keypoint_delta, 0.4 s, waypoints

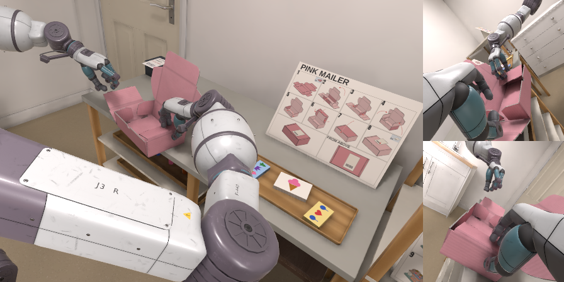R -92 566 802, -23 94 27, -61 -35 71, 37, tips 21 29 154, 29 86 154, 6 87 154. L -327 514 951, 45 89 -7, -81 44 38, 14, tips 24 -33 133, 26 -82 135, 9 -54 93. Base. Camera 641, 5 60 80, 100 -9 0

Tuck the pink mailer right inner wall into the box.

R502505501497498500503503494t500500500i500500500m500498500 L512507531494497456491500475t500500500i500500500m500500500
